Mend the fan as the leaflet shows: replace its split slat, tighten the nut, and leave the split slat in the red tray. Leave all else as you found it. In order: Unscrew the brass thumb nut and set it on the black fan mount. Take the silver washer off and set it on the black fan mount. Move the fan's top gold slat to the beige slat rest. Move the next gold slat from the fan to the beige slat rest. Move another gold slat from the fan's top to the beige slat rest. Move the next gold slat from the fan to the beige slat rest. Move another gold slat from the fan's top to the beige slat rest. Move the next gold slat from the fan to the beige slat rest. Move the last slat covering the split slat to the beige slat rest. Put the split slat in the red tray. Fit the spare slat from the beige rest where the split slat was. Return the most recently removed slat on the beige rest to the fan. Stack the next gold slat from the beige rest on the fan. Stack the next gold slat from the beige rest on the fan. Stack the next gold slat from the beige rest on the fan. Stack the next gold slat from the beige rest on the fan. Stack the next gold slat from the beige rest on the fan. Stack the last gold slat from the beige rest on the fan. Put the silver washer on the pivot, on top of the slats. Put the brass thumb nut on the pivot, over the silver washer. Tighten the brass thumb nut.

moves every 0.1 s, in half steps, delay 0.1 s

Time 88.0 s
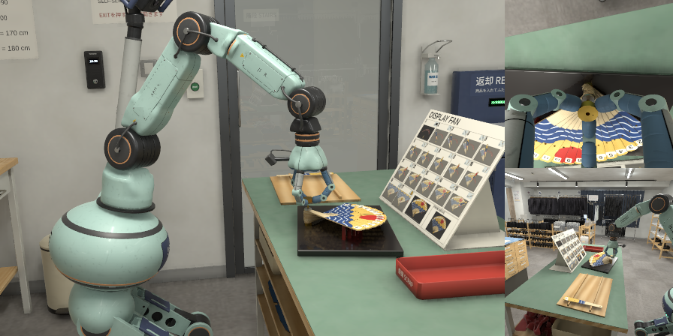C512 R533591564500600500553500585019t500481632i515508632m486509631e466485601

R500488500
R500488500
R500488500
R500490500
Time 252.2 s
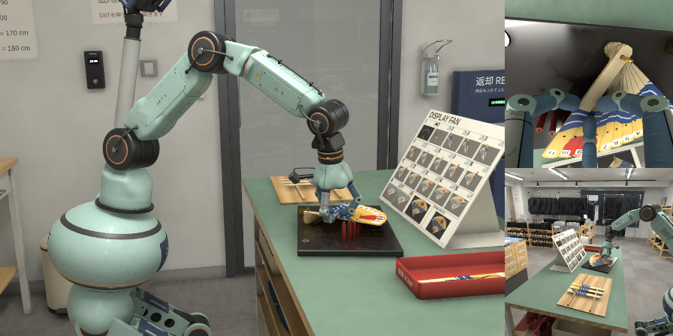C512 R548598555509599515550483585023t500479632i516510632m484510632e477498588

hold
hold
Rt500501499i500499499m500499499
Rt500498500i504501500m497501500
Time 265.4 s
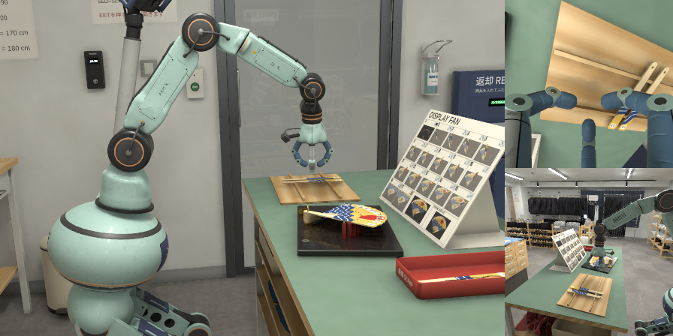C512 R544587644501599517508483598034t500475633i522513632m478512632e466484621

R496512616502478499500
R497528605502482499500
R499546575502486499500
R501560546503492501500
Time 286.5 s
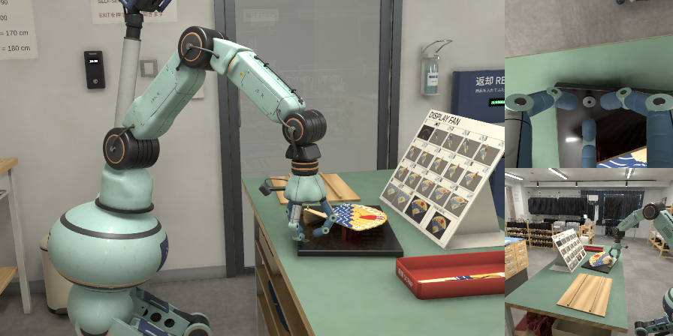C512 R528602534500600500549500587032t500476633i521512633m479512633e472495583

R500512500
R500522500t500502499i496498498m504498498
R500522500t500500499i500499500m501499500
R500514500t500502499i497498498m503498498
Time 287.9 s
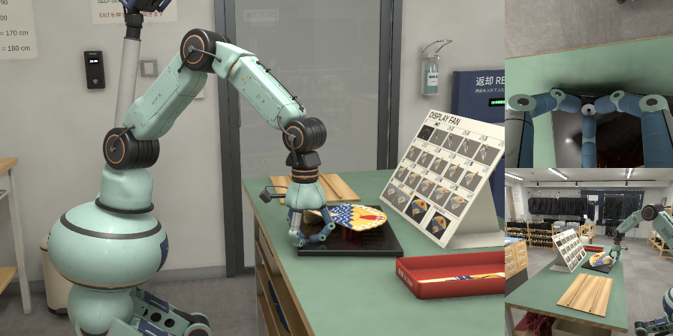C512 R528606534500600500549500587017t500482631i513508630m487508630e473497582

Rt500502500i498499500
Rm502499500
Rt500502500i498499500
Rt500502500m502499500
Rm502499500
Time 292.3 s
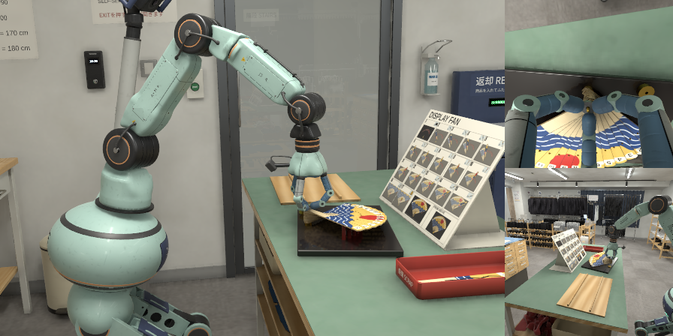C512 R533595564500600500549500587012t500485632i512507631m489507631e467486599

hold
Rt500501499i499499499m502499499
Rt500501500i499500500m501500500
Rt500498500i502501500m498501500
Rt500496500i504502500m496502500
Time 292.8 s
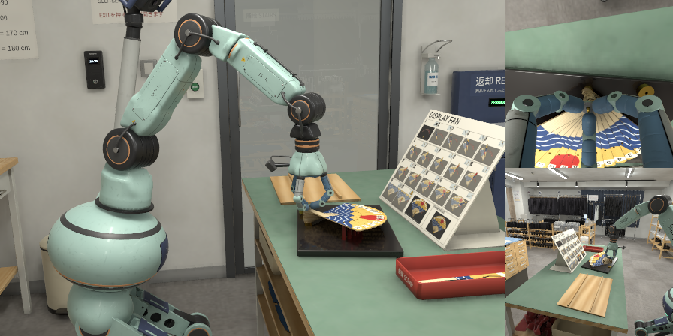C512 R533595564500600500549500587012t500485632i512507631m489507632e467486599

Rt500491500i508504500m492504500
Rt500491501i509505501m491505501
Rm492504501
Ri504503501
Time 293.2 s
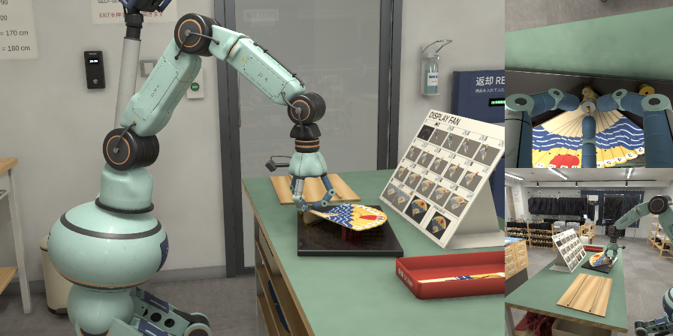C512 R533595564500600500549500587027t500477632i518510632m482511632e467486599

hold
Rt500499500i501501500
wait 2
R500496500
R500486500
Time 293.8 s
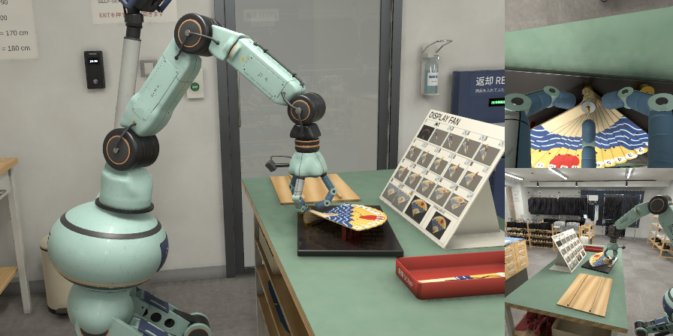C512 R533595564500600500549500587036t500473632i523513632m477513632e467486599

R500476511500488500500
R498474537500460500500
R497480565500436500500
R497494582500420500500
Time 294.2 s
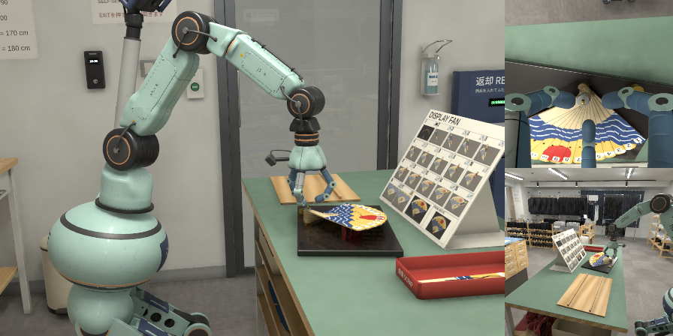C512 R533591567500600500537500593037t500473632i523513632m477513632e465484601

R496512580500420500500
R498540562500438500500
R499554539500462500500
R500542517500482500500
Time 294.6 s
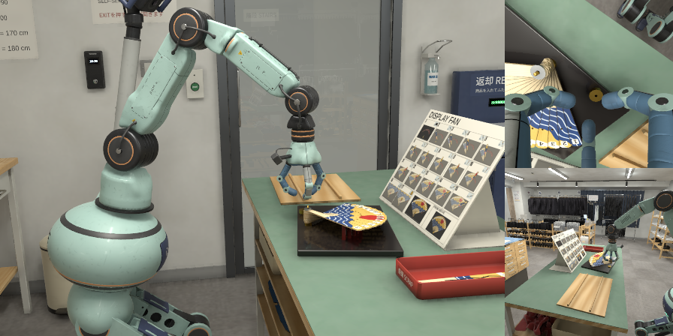C512 R532596584500600500480500598037t500473632i523513632m477513632e464483608

R499522504
R500508500502500499500
hold
hold
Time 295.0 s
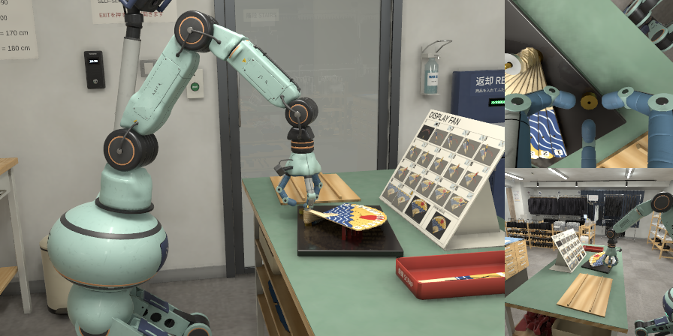C512 R532600586500600500475500597037t500473632i523513632m477513632e466484607

R500516500t500502500i499499500m501500500
R500530500t500503499i497498499m503499499
R502526499t500501500i499500500m501500500
R500514500
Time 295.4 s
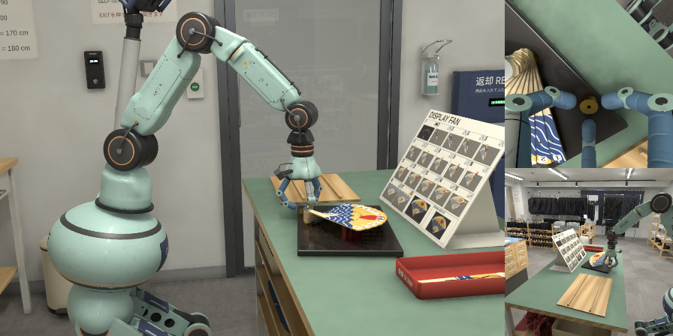C512 R532603586500600500475500597034t500475632i522512632m478513632e467485607

R500506500
hold
hold
Rt500504500i496497500m504497500
hold
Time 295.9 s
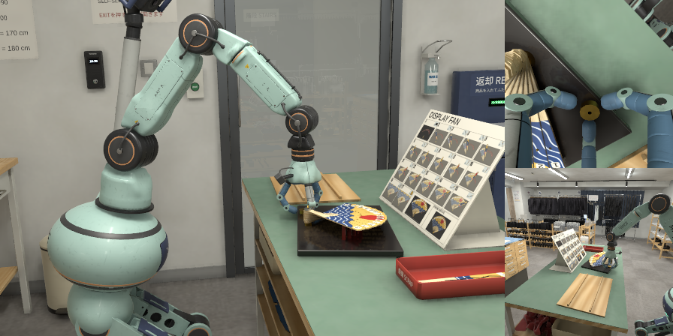C512 R532605586500600500475500597034t500475632i521513632m479513632e468486607

Rt500504500
Rt500503500i496498500m504498500
Rt500503500i496498500m504498500
Rt500503500
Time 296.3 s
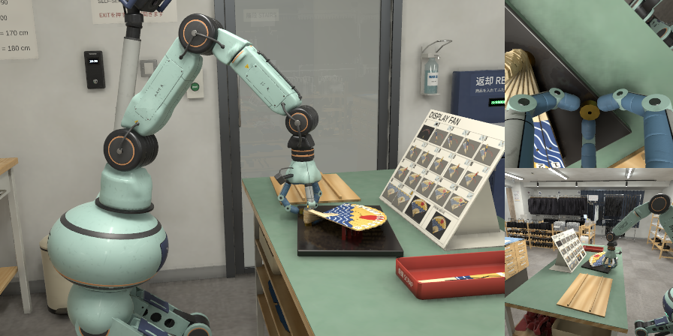C512 R532605586500600500475500597023t500480632i517510632m483510633e468486607

Rt500499499i499499499m501499499
Rt500501498i496498497m504498497
Rt500504497i493496495m508496495
Rt500506497i492496495m508496495
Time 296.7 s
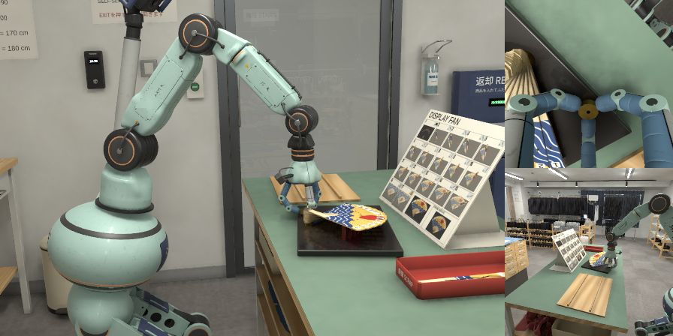C512 R532605586500600500475500597021t500480632i516509632m484509632e468486607

Ri492496495m509496495
hold
Rt500505498i492496496
hold
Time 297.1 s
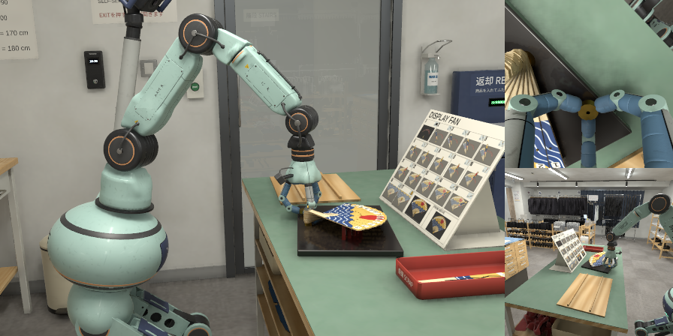C512 R532605586500600500475500597018t500482631i515508631m485508632e468486607

hold
R500490500
R500478500
R500456500
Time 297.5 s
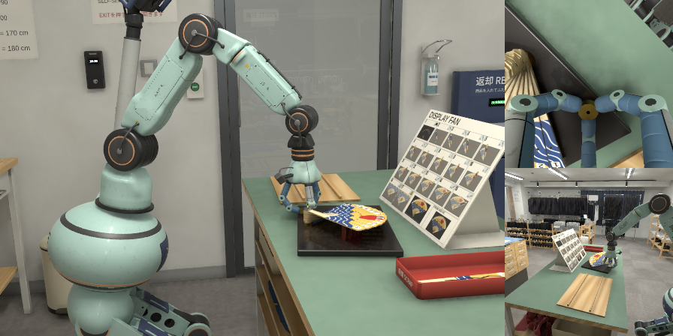C512 R532604586500600500475500597018t500482632i515508632m485508632e468486607

R498438494500494500500
R499430473500472500500
R500438447501450502500
R503460425499430503500
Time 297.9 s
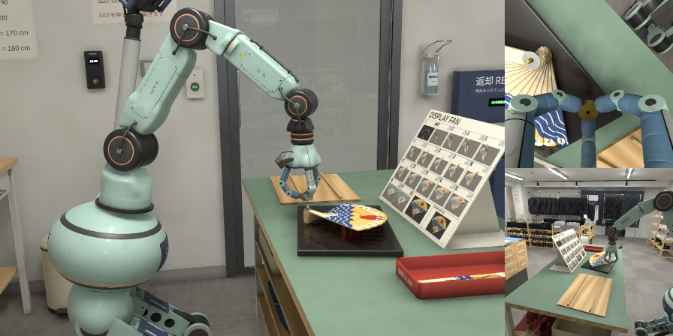C512 R532590582501600500461500592018t500482632i515508632m485508632e462481606

R504486416498422501500
R505498428500432500500
R503500459498458501500
R500500483
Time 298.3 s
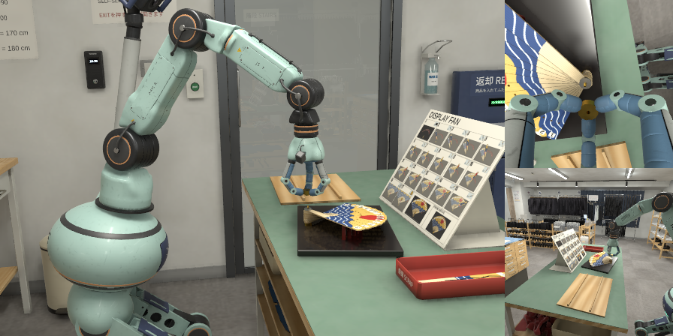C512 R533587566500600501422499562018t500482632i515508632m486508632e464484601

hold
R500500500
hold
Rt500505497i492495495m507496496
R500504500500502500500
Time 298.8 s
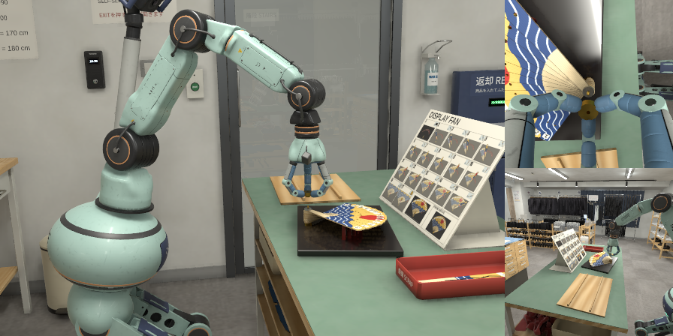C512 R533587565500600499419500559018t500482632i515508632m485508632e464484601

R499508498500504500500
R501510496500506500500
R501510496500508500500
R499510498500508500500
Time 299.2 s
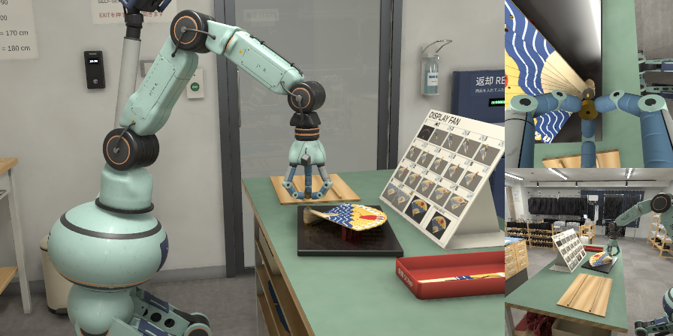C512 R533588564500600499421500561018t500482632i515508632m485508632e465484601

R499510498500506500500
R499510498
R499510498
R500510500
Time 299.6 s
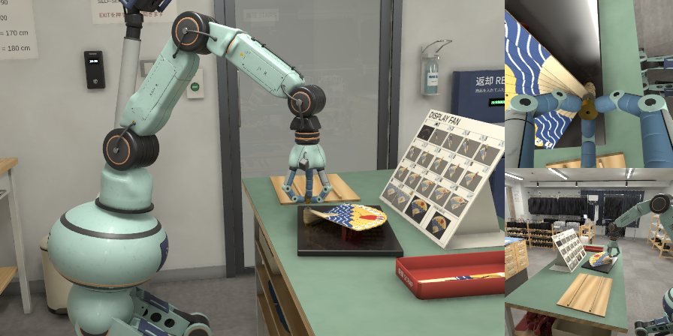C512 R532591564499600500424500564018t500482632i515508632m485508632e466485600

R502510499
R500510500
R500508500
R500506500
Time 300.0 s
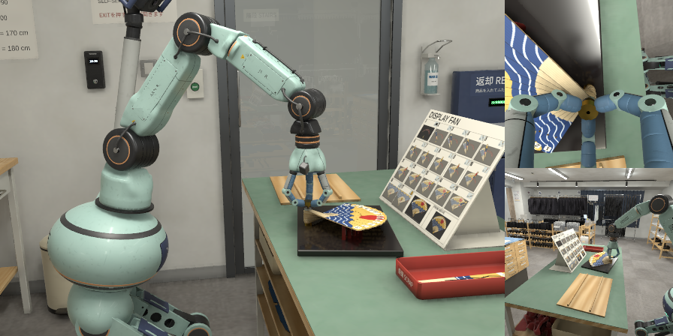C512 R532593564500600499424500564018t500482632i515508632m485508632e467486600

hold
R500500500
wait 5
R500500500502548499500
R500500500501594497500
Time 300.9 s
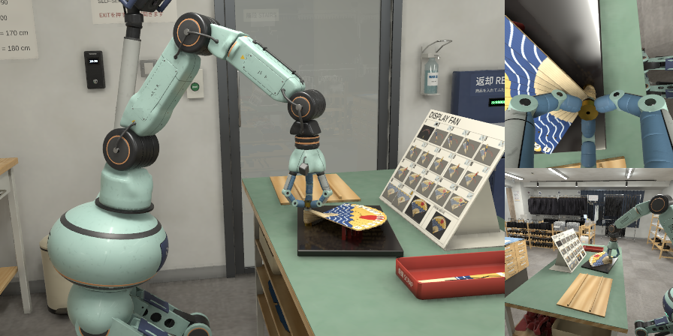C512 R532593564500600500426500568018t500482631i515508632m485508632e467486599

R502500499502610499500
R502500499502610499500
R502502499500610500500
R500500500501610502500
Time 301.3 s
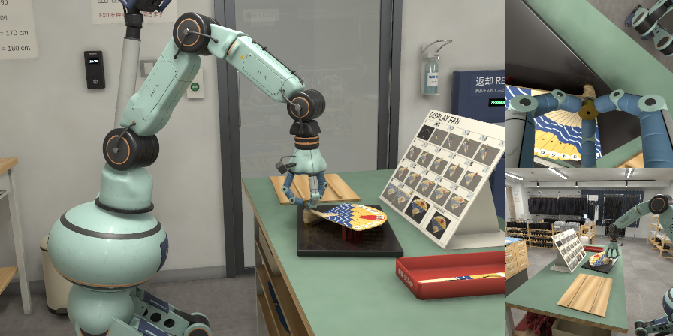C512 R533593564501600501490500599018t500482631i515508632m485508632e466486599

R500500500501612502500
R502502499500612500500
R500502500500612500500
R500500500502610499500
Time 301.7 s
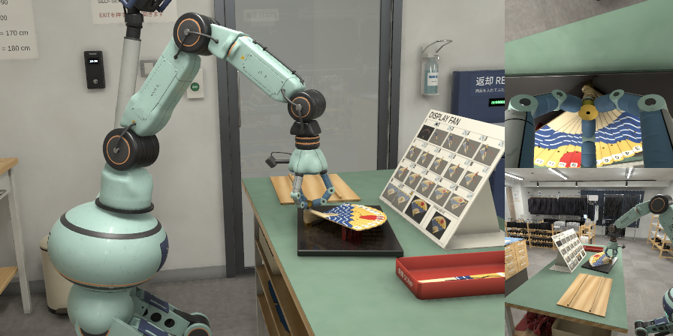C512 R533593564500600500567500574018t500482631i515508632m485508632e467486599

R500500500502610499500
R500502500500612500500
R500502500500610500500
R500500500502612499500
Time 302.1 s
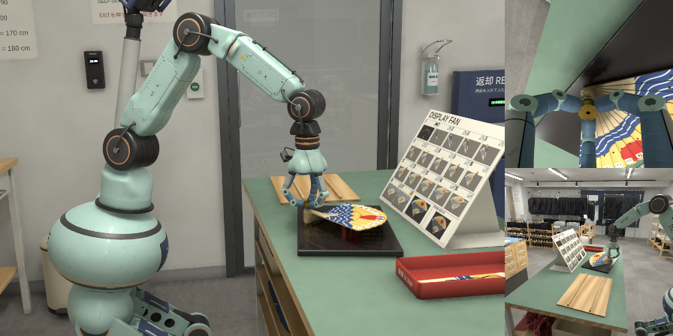C512 R533593564500600500600500500018t500482631i515508632m485508632e467486599

R500500500502610499500
R500502500502610499500
R500502500500612500500
R500500500501612502500
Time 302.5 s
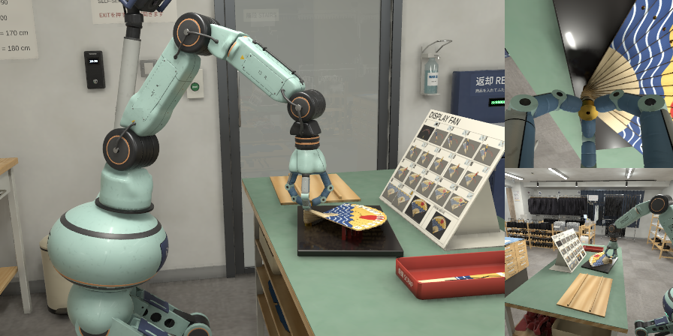C512 R533593564501600500558500419018t500482631i515508632m485508632e467486599

R500502500503610501500
R500502500502610499500
R500500500500612500500i492497495m507495496
R500502500500610500500
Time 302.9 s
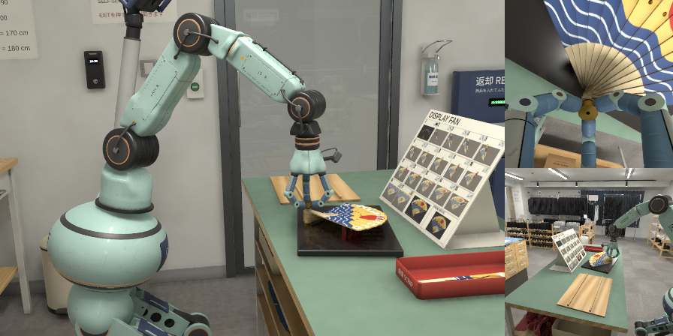C512 R533593563500600501479501402018t500482631i515508632m485508632e467486599

R500502500500610500500
R500500500500612500500
R501502502500610500500
R501502502500612500500
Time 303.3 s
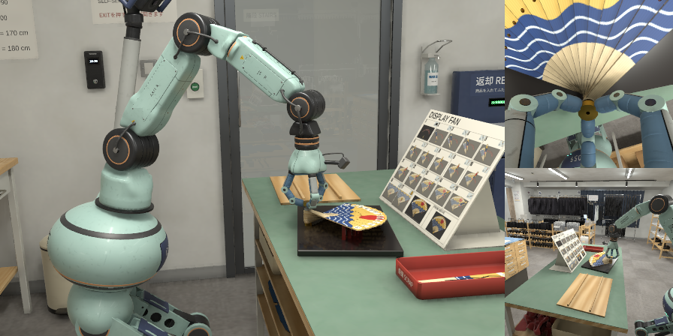C512 R533593563501600500413501451018t500482631i514508631m485508632e467486599

R501502502501610502500
R501502502501602502500
R500502500500564500500
hold
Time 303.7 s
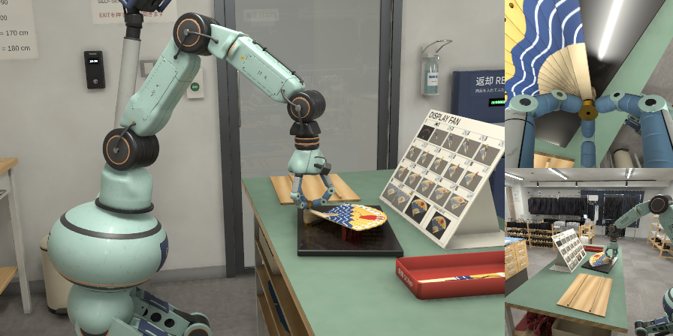C512 R532594564500600500403500525018t500482631i514508631m485508632e467486599

hold
R500502500500500500500
Rt500504499i494496497m506497497
R500502500500494500500t500501499i498499499m502499499
R500502500500480500500t500499500i501501500m499500500
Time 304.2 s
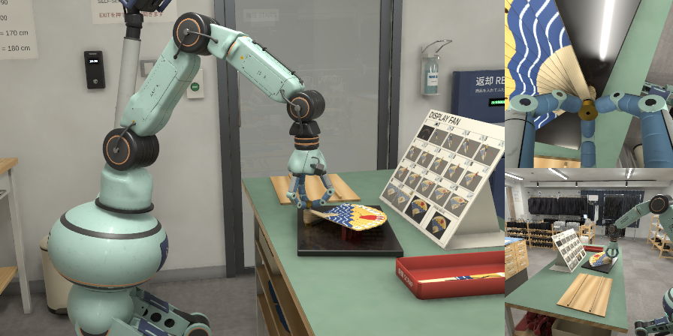C512 R532594564500600500404500530018t500482631i514508631m485508632e467486599

R502502499500442500500t500497500i503502500m497502500
R502502499500404500500t500496500i503502500m497502500
R500500500498386501500
R499498498497380499500t500499500
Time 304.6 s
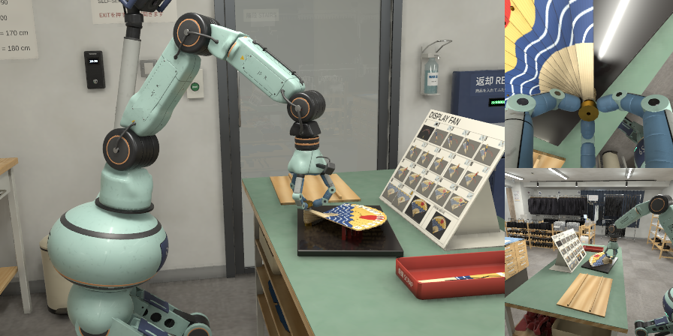C512 R533594564500600501401500489024t500479632i517510632m482509632e467486599

R499500498500382500500i502500500m499502500
R502500499500384500500t500500501i502500501
R502500499500382500500
R502500499500380500500i501501501
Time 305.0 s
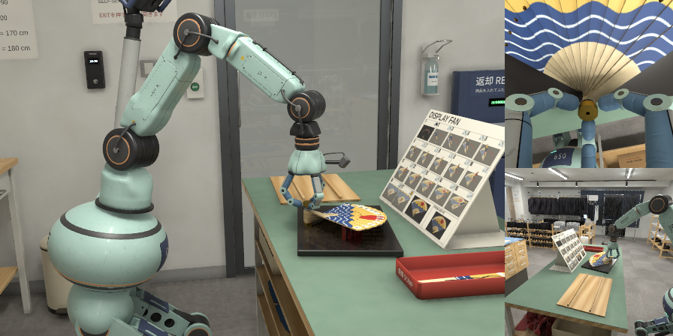C512 R533594563500600500446500416028t500478632i519511632m481511632e467486599

R500500500500382500500
R500500500500382500500
R502498499499384498500
R502500499499382498500
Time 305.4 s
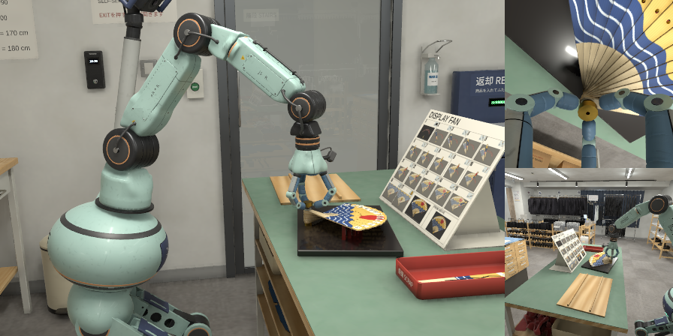C512 R533594563500600500532500405029t500477633i519511633m481511632e467486599

R500500500498382501500
R501500502498382501500
R501500502500380500500
R501500502500382500500
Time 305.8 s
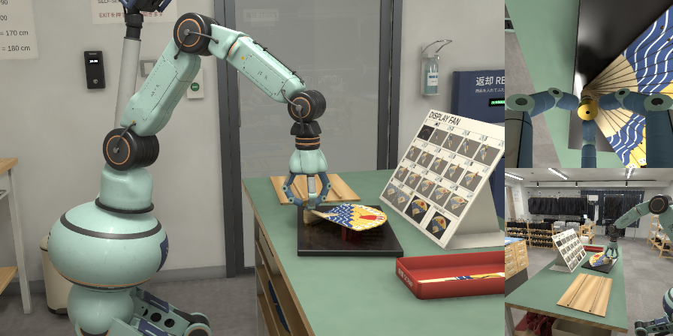C512 R533593564500600500597500477029t500477633i519512633m481511632e467486599

R500500500500384500500
R500500500498384501500
R498500501498382501500
R499500503500380500500
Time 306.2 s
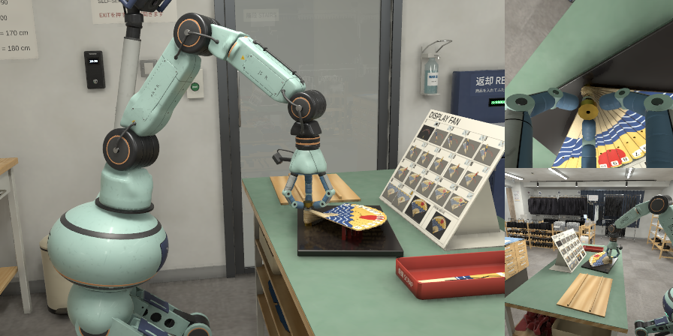C512 R533594564500600500586500551029t500477633i519512633m481511632e467486599

R499500503500384500500
R500500500499382498500
R500498500499384498500
R497498499498382501500
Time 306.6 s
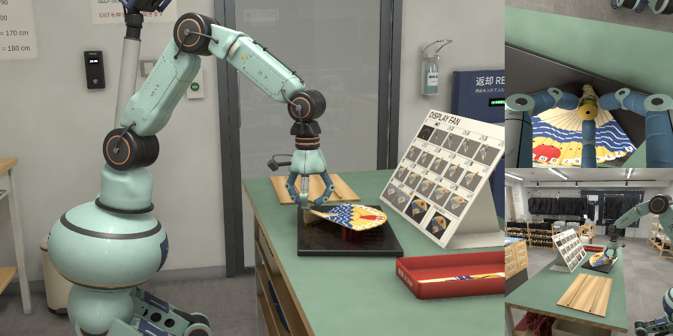C512 R533593564501600501503499600029t500477633i519512633m481511632e467486599

R497500499498380501500
R500500500500388500500
R500500500500432500500
hold
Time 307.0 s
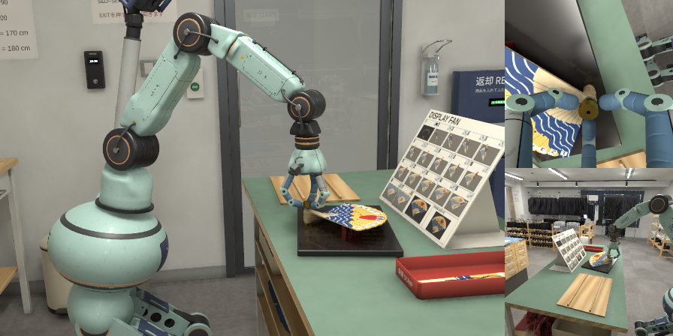C512 R533593564500600500433500574029t500477633i519512633m481511632e467486599

R498500501500496500500
hold
R500500500
Rt500505500i496497500m504498500
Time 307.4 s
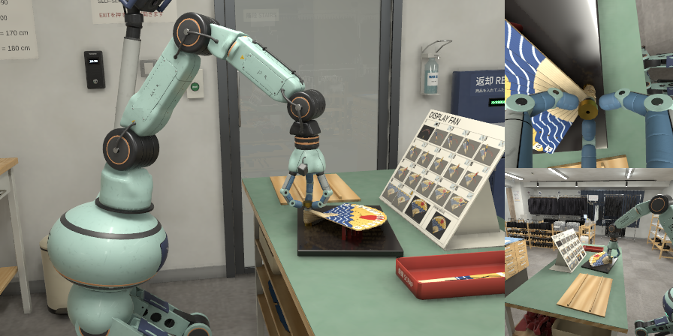C512 R532593564500600500425500566029t500477633i519512633m481511632e467486599

hold
Rt500505500i496497500
Rt500500499i499499499m500500499
Rt500502498i496498497m503498498
Rt500504496i493496494m506496495
R500500500499508498500t500506497i493496495m507496496
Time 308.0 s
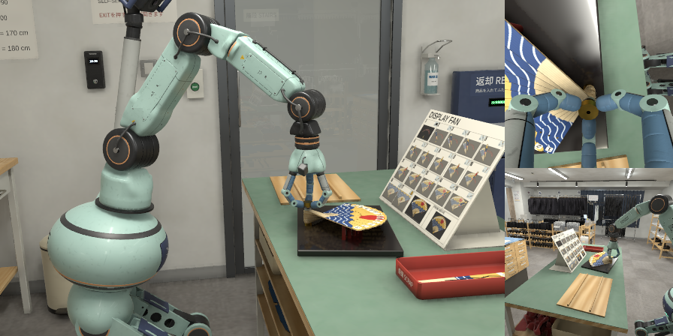C512 R533593564500600500425500566020t500481632i515509632m484509631e467486599

R500500500499548498500t500507497i492496496m507496496
R501498502500588500500t500506497
R501498502500606500500
R503500501500612500500
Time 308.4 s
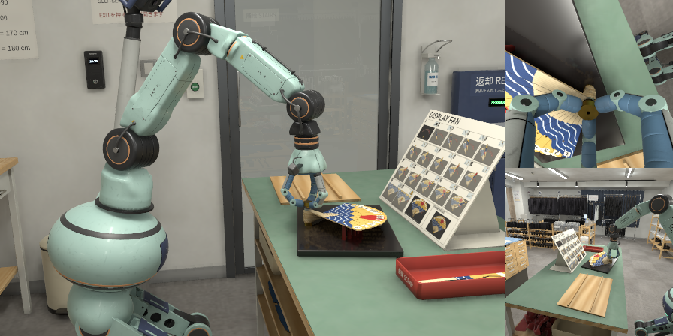C512 R533593564501600500452500588018t500482632i515508632m486509631e466486600

R503500501502612499500
R502500499502610499500
R502498499502610499500
R502498499500610500500
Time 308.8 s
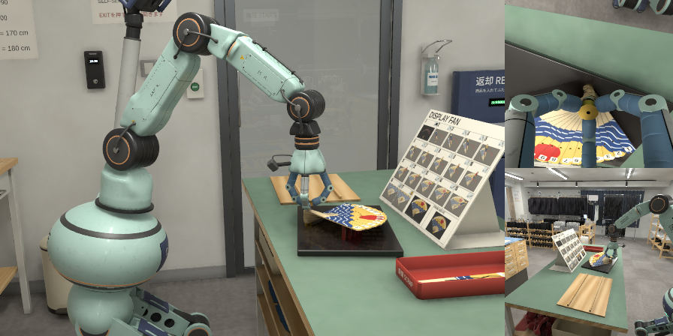C512 R533593564501600500533500594018t500482632i515508632m486509631e467486599

R502500499501612502500
R502500499502612499500
R502500499502610499500
R502498499500610500500
